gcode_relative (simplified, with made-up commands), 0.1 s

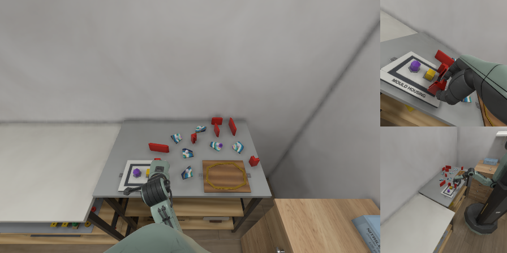R 152 457 71, -3 18 -98, 57 81 13, 15, tips 20 32 148, 21 78 150, 8 54 76, -14 52 68. Base. Head 56 45. Camera 76 68 778, 40 59 -71, 83 -56 0

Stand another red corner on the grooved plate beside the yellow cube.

G91 G1 X-0.2 Y-0.6 Z-3.2 A0.9 B0.5 C0.5 S0.0
